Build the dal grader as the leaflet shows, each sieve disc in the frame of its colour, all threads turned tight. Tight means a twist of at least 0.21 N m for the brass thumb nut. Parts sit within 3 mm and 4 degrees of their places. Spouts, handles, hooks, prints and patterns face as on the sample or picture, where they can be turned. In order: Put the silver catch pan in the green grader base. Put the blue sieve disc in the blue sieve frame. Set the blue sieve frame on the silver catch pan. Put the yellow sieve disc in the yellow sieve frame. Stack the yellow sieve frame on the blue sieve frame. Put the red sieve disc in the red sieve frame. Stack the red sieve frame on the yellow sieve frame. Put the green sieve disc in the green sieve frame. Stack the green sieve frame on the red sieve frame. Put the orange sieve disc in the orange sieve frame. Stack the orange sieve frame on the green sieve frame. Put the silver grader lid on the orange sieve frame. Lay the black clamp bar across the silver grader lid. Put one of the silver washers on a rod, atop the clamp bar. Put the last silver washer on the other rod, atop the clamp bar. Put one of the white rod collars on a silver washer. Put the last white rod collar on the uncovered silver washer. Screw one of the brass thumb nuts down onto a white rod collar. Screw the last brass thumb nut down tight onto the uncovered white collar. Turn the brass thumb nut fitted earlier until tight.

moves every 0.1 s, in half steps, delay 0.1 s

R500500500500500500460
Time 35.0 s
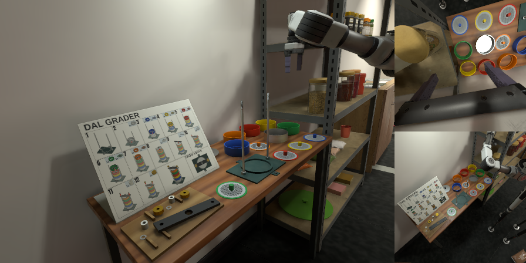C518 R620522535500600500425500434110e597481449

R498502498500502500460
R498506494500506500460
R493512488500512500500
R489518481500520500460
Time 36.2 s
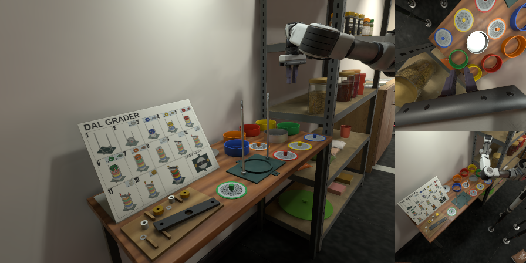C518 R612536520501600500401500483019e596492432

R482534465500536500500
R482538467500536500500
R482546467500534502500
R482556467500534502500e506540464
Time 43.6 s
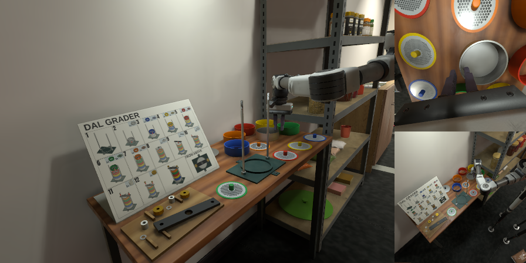C518 R595590512500600500416500555019e597525421

R500532500
R498524500
R500514500
R500504500
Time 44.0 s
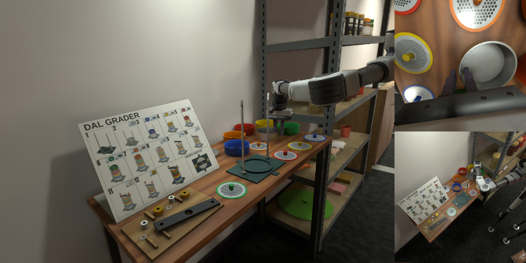C518 R595595512500600500416500555019e597528421

hold
hold
R500500500498500500481
hold
R500500500500500500500
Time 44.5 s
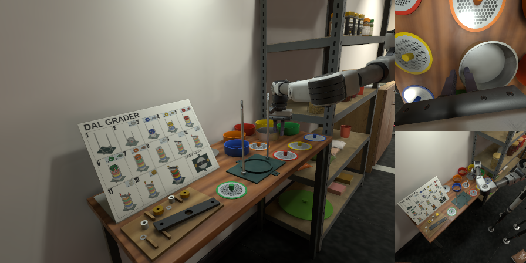C518 R595595512500600500416500555019e597528422

hold
hold
hold
hold
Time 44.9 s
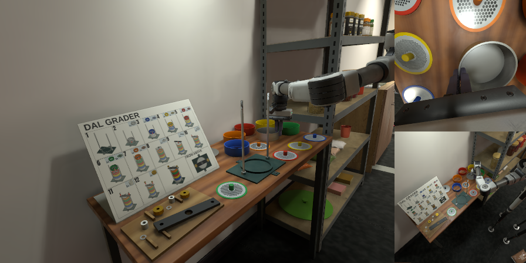C518 R595595512500600500416500555004e597528421

hold
R500494500
R500482500
R498464500
R494444500
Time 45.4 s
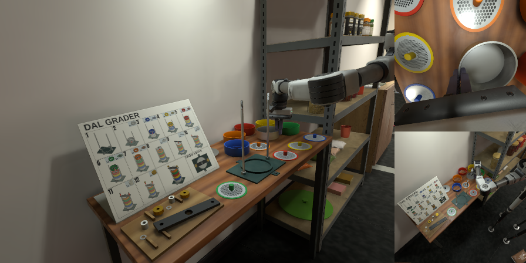C518 R595591512500600500416500555004e597526421

R482428495e498462494
R459420489e499454490
R437428482e501458490
R420442479e503466486
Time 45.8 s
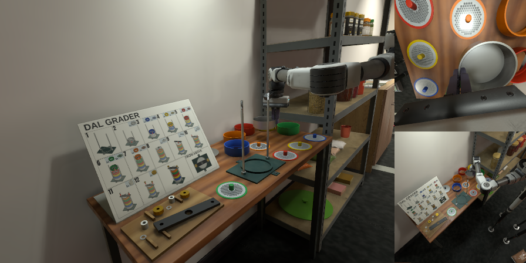C518 R587576510500600500416500555004e597518420

R412456474500502500500
R406466472
R406470468
R409472462500502502500e502484496
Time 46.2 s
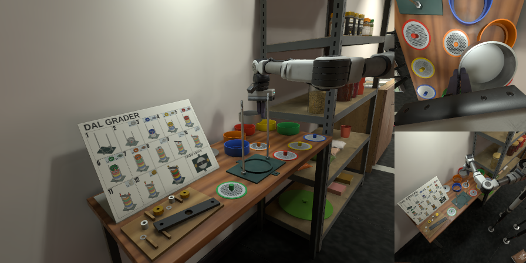C518 R567567504501600500417501555004e597514418

R413470454e503482492
R420468443e505482488
R433466432e511482477
R447462421500502500500e518480465
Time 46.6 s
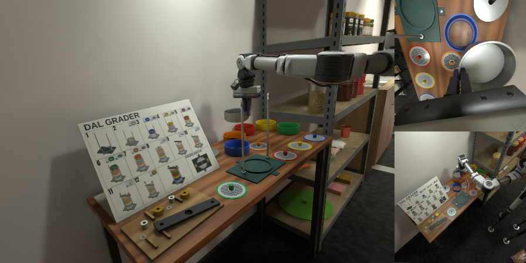C518 R549561492500600500417500556004e598510416

R464462412e523482454
R482462407e529486446
R500466404500502502500e536486438
R514468405e544484433
